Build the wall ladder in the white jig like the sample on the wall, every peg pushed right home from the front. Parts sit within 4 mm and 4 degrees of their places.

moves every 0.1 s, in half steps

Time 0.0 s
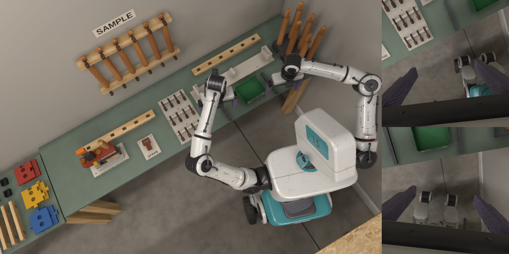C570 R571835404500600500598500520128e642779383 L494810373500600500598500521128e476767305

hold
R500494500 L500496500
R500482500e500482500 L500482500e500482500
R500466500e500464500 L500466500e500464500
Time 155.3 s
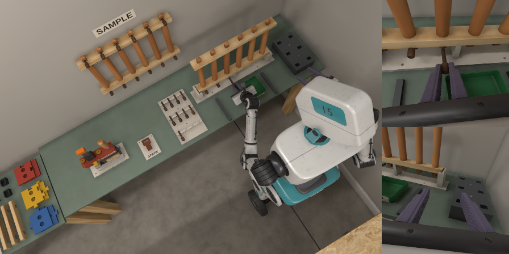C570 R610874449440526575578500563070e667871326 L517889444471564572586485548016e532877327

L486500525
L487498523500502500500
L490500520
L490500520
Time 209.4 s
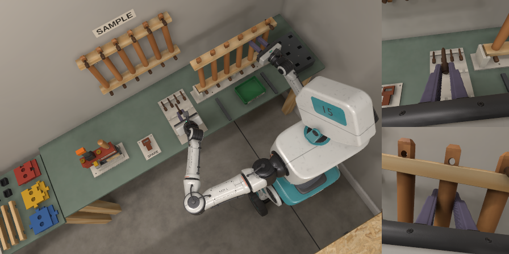C570 R536834489436499577577500564031e620872387 L446853392465565568587495549016e467806271

L575428540506500492500e483498538
L577428542506502492500e482494547
L576428539505502491500
L576428539505500491500
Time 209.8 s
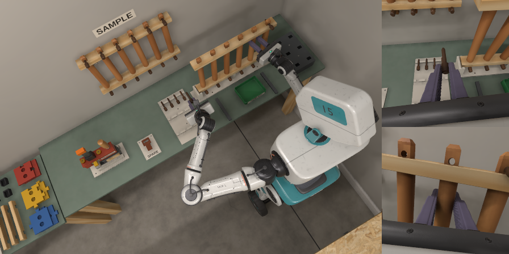C570 R536834489436499577577500564031e620872386 L462837401470564570587488549016e464805281

L577428542505500491500
L577430542505500491500
L581436542507500491500e495480582
L584444545507500491500e501474590
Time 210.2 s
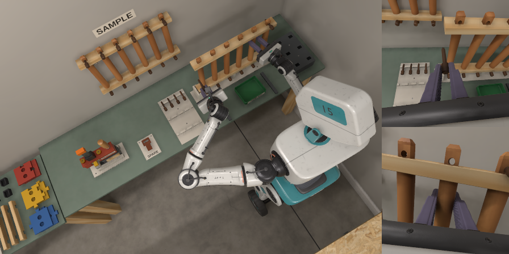C570 R536834489436499577577500564031e620872386 L480822410474563573585480548016e461803299

L589458551505500491500e505478598
L592472554505500491500e514480602
L596484556506500492500e521482600
L596494556506502492500
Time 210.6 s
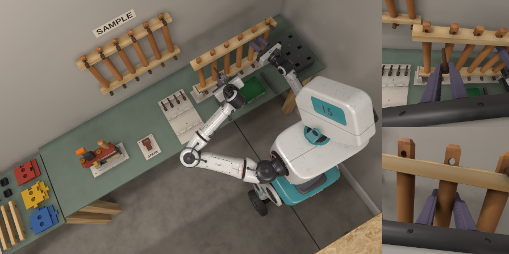C570 R536834489436499577577500564031e620872387 L500815421478562575583472548016e464798321

L596500559506502492500
L596502559506500492500
L597500557506500492500e550490589
L596500556505500491500e555490583
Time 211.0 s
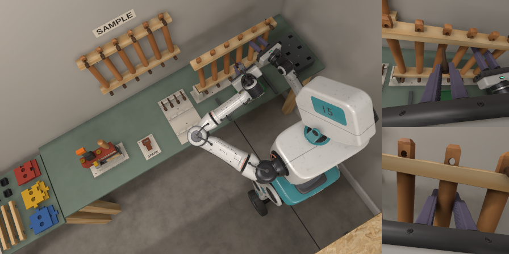C570 R536834489436499577577500564031e620872387 L521815434481561577582466547016e474796342

L594500558506500492500e560496579
L594502558506502492500e563498572
L596502556506502492500e568496565
L593500557505500491500e573498562
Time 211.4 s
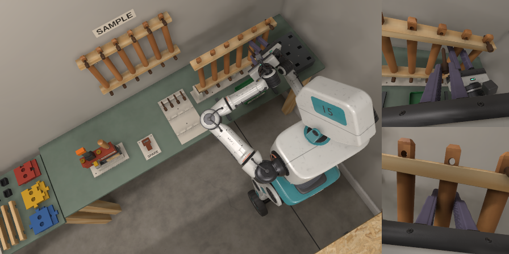C570 R536834489436499577577500564031e620872387 L542815447485559579579459545016e488795359

L575500563506500492500e565502550
L551500565505502494500e553500536
L520500553
L495500536
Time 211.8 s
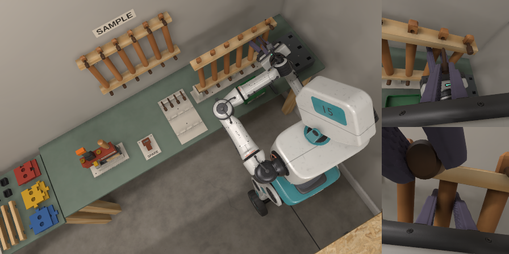C570 R536834489436499577577500564031e620872387 L554816460487558581577455544016e500795368

L488498519
hold
L497500500
hold
L497500500
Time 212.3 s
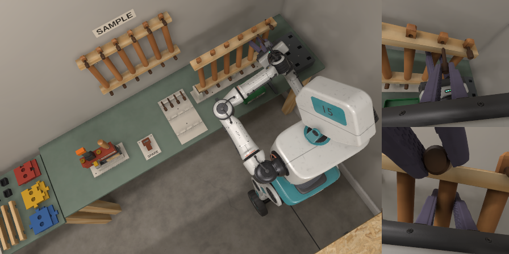C570 R536834489436499577577500564031e620872387 L553815462488558581578455544016e500795368

L492500507
L489500514500502500500
L488500519
L488500519498502499500
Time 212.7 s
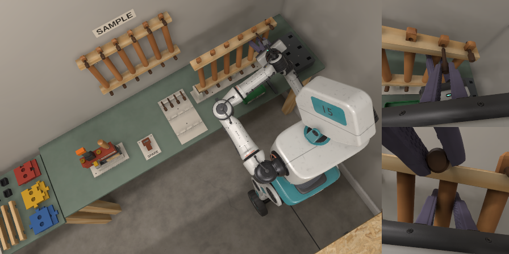C570 R536834489436499577577500564031e620872387 L550815465489558581578455543016e500796367

R501500498 L489500517
R504500495 L489500517
R503500492 L490500520
R505500491 L483500525
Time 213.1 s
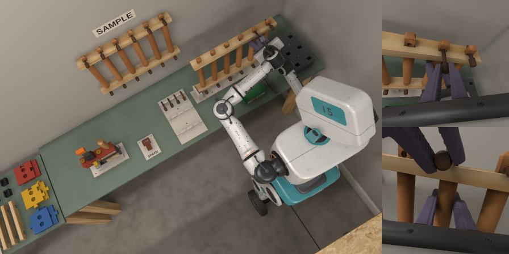C570 R536834488436500577577500564031e620872387 L549815469490559580578455543016e500796368

L480500530
L478498528
L480498525
L483498522
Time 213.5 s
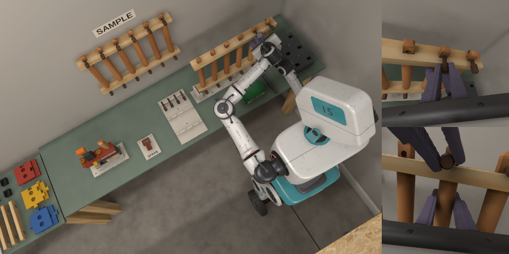C570 R536834489436500577577500564031e620872386 L547816473491559580578455543016e501796368

hold
hold
hold
R502500494 L493500502
R498500499500500500517 L497500498503498502510
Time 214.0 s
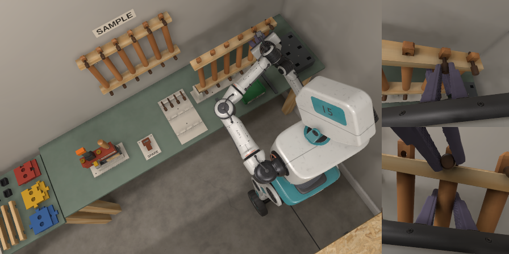C570 R536834489436500577577500564031e620872387 L546815474490559580578455543016e502797369

R500500500 L497500498503498502508
hold
hold
R500500500 L502500497
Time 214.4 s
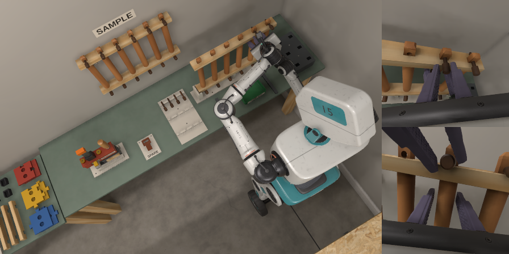C570 R536834489436499577577500564048e620872387 L546816474489558581578455543024e501797368

R507500491 L508498486e497492498
R520500477 L514496473500500500508e492488494
R532500462 L514496445
R541500451 L508496425499500502500
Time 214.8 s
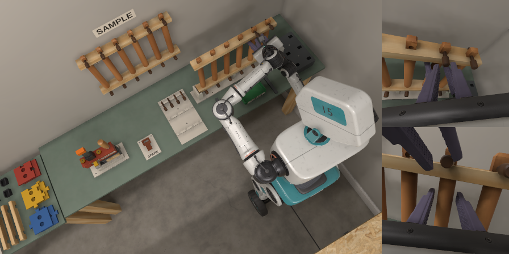C570 R540834484436500577577500564048e623875383 L548815467489558581578455543033e499796367

R546500444 L469498426496500505500
R543500445 L429500435495500506500
R523500444500498500500e533512464 L408502439494498508500e428500439
R497500445500496500500e527508478 L404502441494498508500e432498435
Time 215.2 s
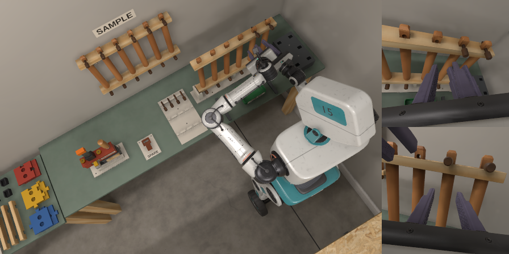C570 R548834473436500576576500564048e630879374 L539815454487559580580458544032e486796357

R461500449500492500500e509502495 L406500442494500508500e435502430
R432502457500490500500e489496507 L406502442494500508500e441504426
R438500469500492500500 L406502442494500508500e448506424
R462500481500494500500 L407502443494498508500e451506419
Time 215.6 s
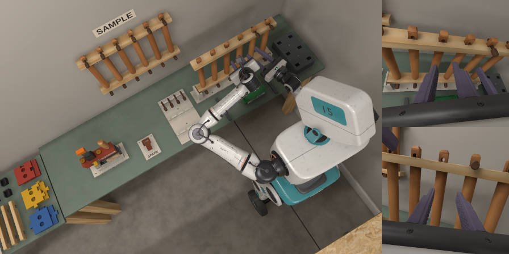C570 R537834462431500572572500569048e629879373 L515815439483561577582466545032e472797340

R483500489 L408500442495498509500e456502413
L408500442495500509500
L407508443494500508500
R500500500 L409520447494498508500
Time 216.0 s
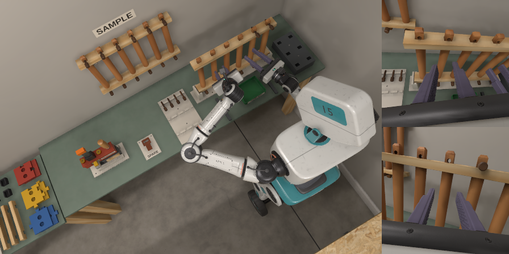C570 R535834461430500571571500570048e628879373 L495816426479562575584473546032e464799321

L416538452494498511500
L425558457494500511500
L436578465494500511500
L447590474493498512500
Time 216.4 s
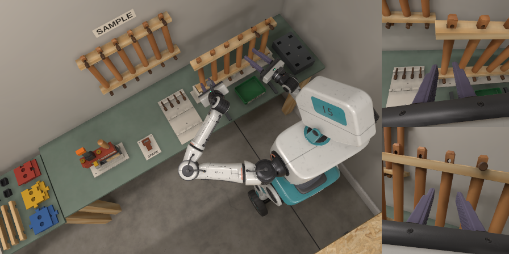C570 R535834461430500571571500570048e628879373 L478828417474563573586481547032e461805304

L458598480493498512500
L461600482494500511500e501520466
L461600482494500511500
L458598485494498511500
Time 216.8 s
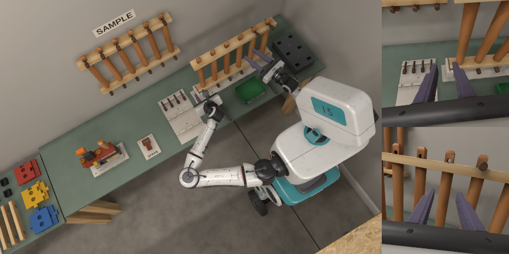C570 R535834461430500571571500570048e628879373 L470847413469564570587490548032e462810296

L459598491495498509500
L458598498495500509500
L456596511495500506500
L455592526496500505500
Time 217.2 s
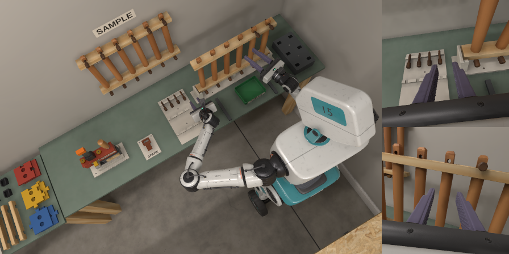C570 R535834461430500571571500570048e628879373 L460871413464564567587498549032e462816296

L455588536e505528539
L454584543e506526548
L456576547
L460570545
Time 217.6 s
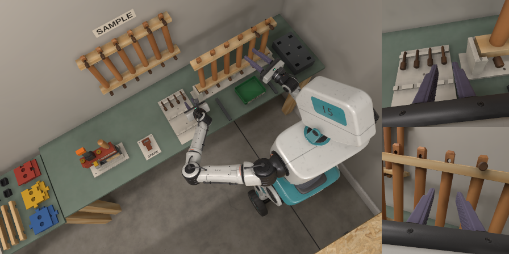C570 R535834461430500571571500570048e628879373 L450890421463565566587500549032e464823306

L470550535
L483528522
L491510511
hold
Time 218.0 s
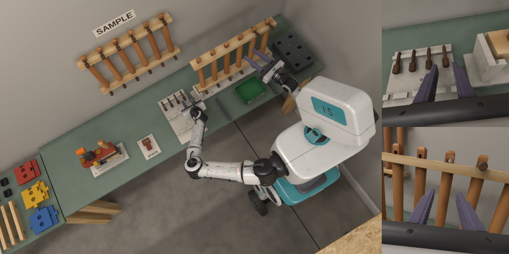C570 R535834461430500571571500570048e628879373 L445898427463565567587500549032e466827312

hold
hold
hold
R490500510 L497504508
R477500523 L493510512
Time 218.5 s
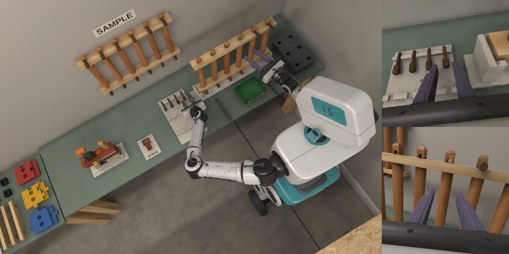C570 R534834461430500571571500570048e628878374 L445898427463564567587500549032e466827312

R462500539 L491518518
R450500552 L490522523502500501500
R445500558 L490518523
R446500557498502499500 L493512515
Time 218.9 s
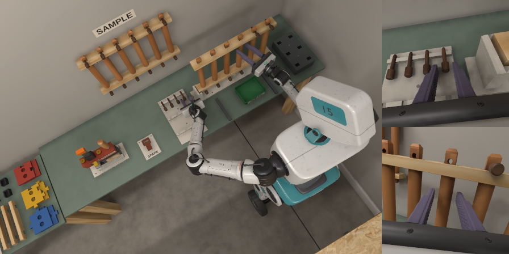C570 R524834472430500571571500570048e619874382 L442902432462564567587500549032e467830317

R460500542 L497506508
R472498526
R487500513
hold
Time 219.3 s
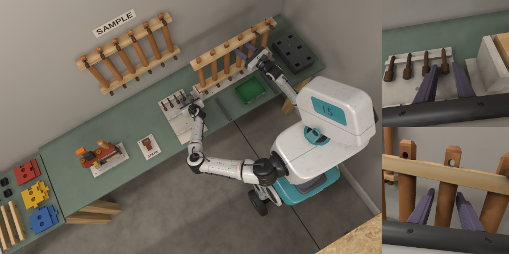C570 R517834479431500572572500569048e614870387 L442903433462564567587500549032e468831318

hold
R500500500500500500460 L498500499500500500468
R500500500500500500460
R500500500500500500460 L500500500
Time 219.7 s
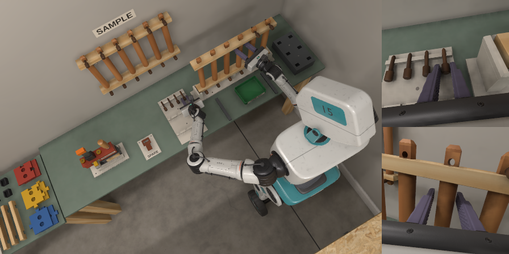C570 R517834479431500572572500569048e614870387 L442903433462564567587500549023e468831318

hold
hold
R500500500500500500469
L500498500
L500486500
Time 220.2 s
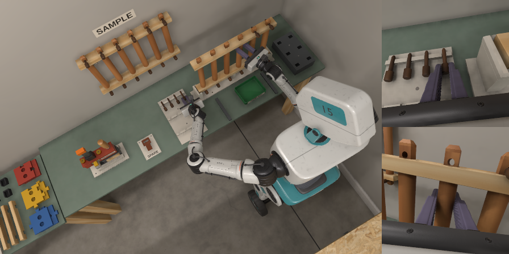C570 R517834479431500572572500569031e614870387 L442903433462564567587500549016e468831318

L502468497
L512446481
L524430466e480460457
L538426448
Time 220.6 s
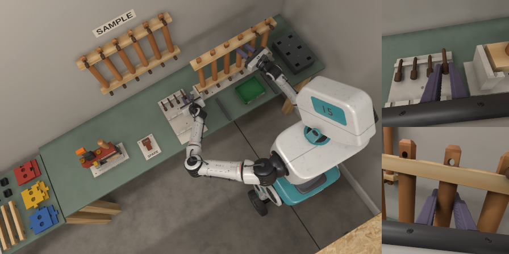C570 R517834479431500572572500569031e614870387 L445892429462564567587500549016e465825312

L546430437
L547430433
L549428434
L549426440
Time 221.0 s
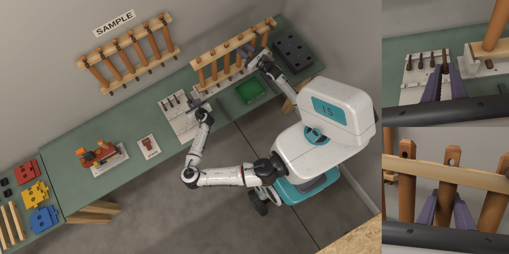C570 R517834479431500572572500569031e614870386 L455876414462564567587500549016e463818298

L549422447500500497500
L549414460501500496500
L551410474501500496500
L551406494502500494500e497470508
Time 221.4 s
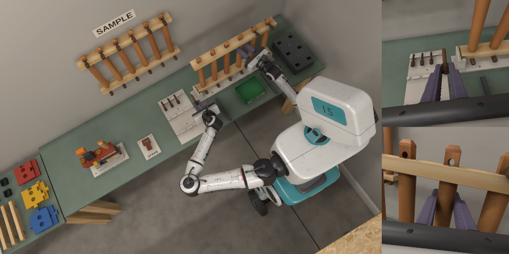C570 R517834479431500572572500569031e614870386 L466857405463564568587498549016e462811290

L549402508503500492500
L548400517503500492500
L545402520505500491500
L548404522506500492500
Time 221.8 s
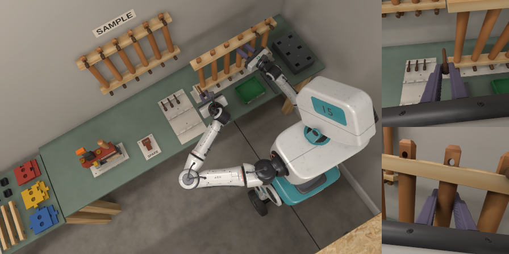C570 R517834479431500572572500569031e614870386 L476836408467564569587491549016e461806297

L552408525506500492500
L563418533505500491500e503464571
L574434542505500491500
L585456550505500494500
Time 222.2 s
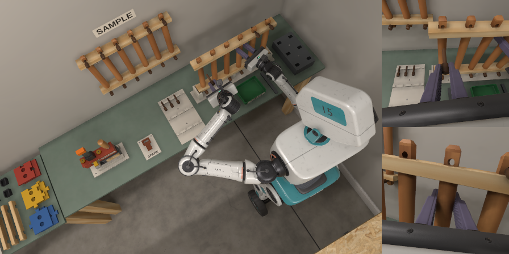C570 R517834479431500572572500569031e613870386 L488819413471564571586485549016e462798313

L591476555505500494500
L593492557506500492500
L593500557506500492500e539486591
L594502558505502494500e547486590
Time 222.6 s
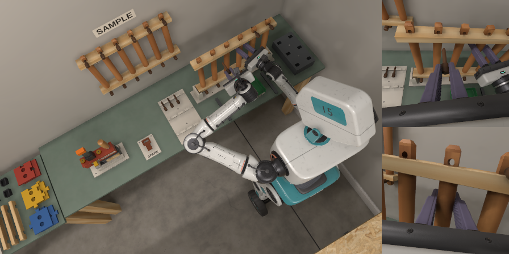C570 R517834479431500572572500569031e613870386 L508815425474563573585478549016e470795335

L595500561505502494500e552490586
L593502559503500492500e559490581
L589502559505500494500
L573502562505502494500
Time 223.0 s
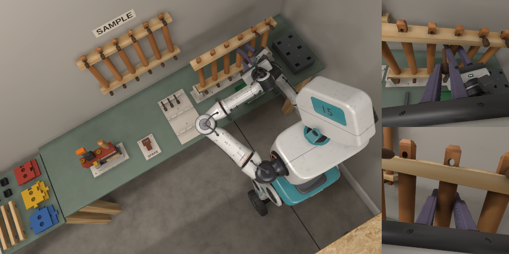C570 R517834479431500572572500569031e613870387 L531815440477562575583472548016e483792353

L548500565505502494500
L515500552
L493500535
L489500517
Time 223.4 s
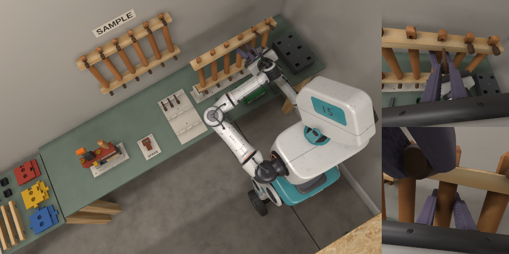C570 R517834479431500572572500569031e613870387 L536815451479561576583469547016e490794360

hold
hold
hold
L494500508
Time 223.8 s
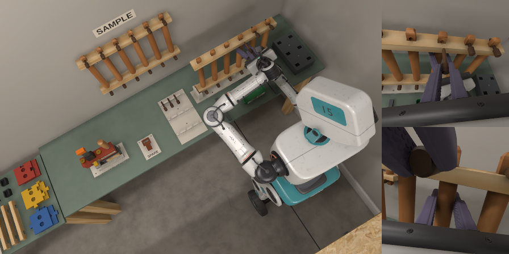C570 R517834479431500572572500569031e613870387 L536815452479561577583469547016e489794360

L489500514498500499500
L487500520
L484498523e502494501
R501500498 L486498522
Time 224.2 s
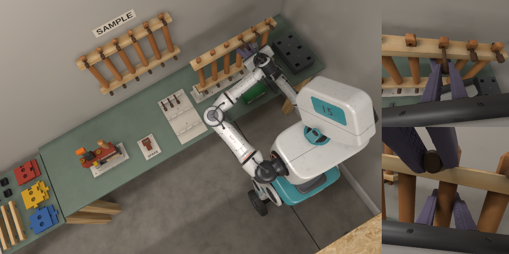C570 R517834479431500572572500569031e614870386 L532815457480562576583469547016e490794360

R502500497 L488500519
R503500492 L490502520
R505500491 L484500523
R506500489 L481500528
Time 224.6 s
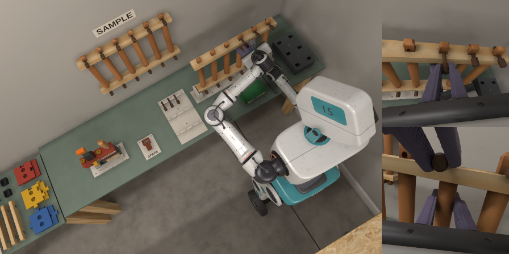C570 R518834479431500572572500569031e614870386 L531815461481562576583469547016e490794361

L478498531
L480498530
L482500524
hold
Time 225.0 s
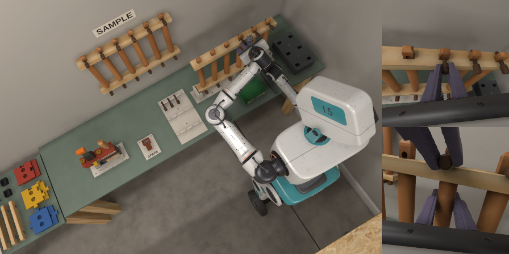C570 R518834479431500572572500569031e614870386 L529815464481563576583469547016e491794362

hold
R504500488
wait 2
R501500493 L492500504
R498500499500498500517 L496500499502498501510
L497500498502498501508
R500500500
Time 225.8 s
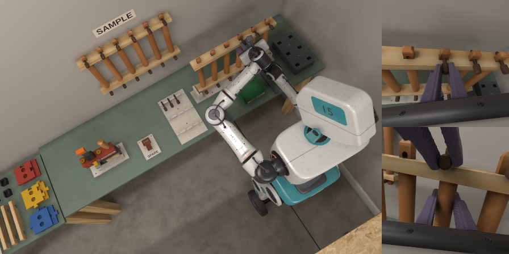C570 R518834479430500572572500570039e614870387 L528815464480562576583469547022e491794361

hold
R501500498 L501500498
R510500490 L507500488
R520500480 L514498473500500500508
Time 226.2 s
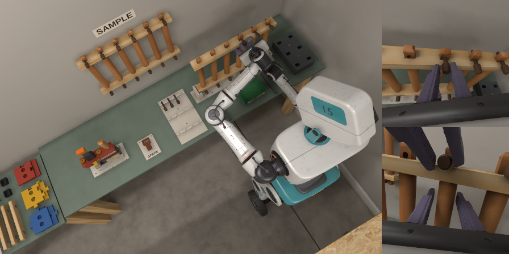C570 R518834478430500572572500570048e615870386 L529815463480562576583469547024e491794361

R534500466 L516496447e484492485
R544500453 L508496425499500502500e472488474
R549500447 L470496424496500505500e456496459
R546498447e546524470 L430498433495500506500e442502440
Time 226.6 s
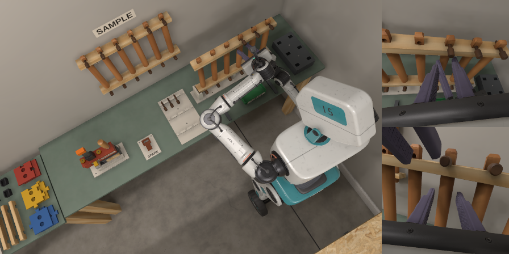C570 R528834468430500572572500570048e622875379 L528814449479562576583471547032e484793355

R526500447501498498500e542518482 L411502439495500506500e438506429
R500500447501496498500e522510482 L408500442495500506500e443506423
R462500451500492500500e498500493 L408500442495500506500e448506420
R434502454500490500500e481494505 L408502442497500508500e454508416
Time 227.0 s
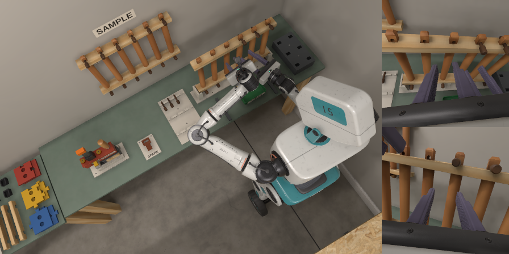C570 R528834457428501569569500572048e626878376 L509814436476563574585476548032e471795338

R440500466500492500500e477494507 L408504442497500508500
R460500479e487494510 L408506442495500506500
R482500491 L412518444494498508500
R495500496500498500500 L415534450494498508500
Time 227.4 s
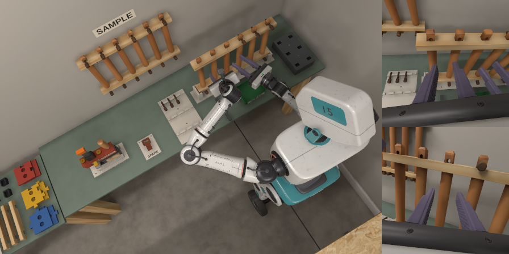C570 R518834452426501567567500574048e623876377 L489816423472563572586482548032e464798319

R500500500 L420552456497500508500
L428568462497500508500
L439582468495500506500
L447588474495500506500
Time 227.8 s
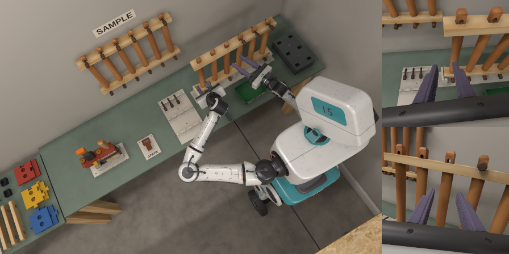C570 R518834452425501566566500575048e623876378 L473831415469564570587489549032e461805302

L448590475497500508500
L448592475497500508500
L448592475495498506500
L450592476495498506500e503508470
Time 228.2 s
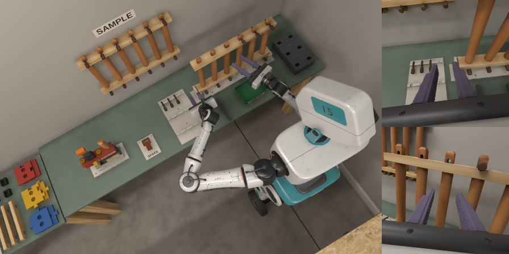C570 R518834452425501566566500575048e623876378 L462851409466565568587495549032e462810292

L448590485498500506500e505512481
L448590495498500506500e503522492
L448592505e501522511
L450590519498500503500
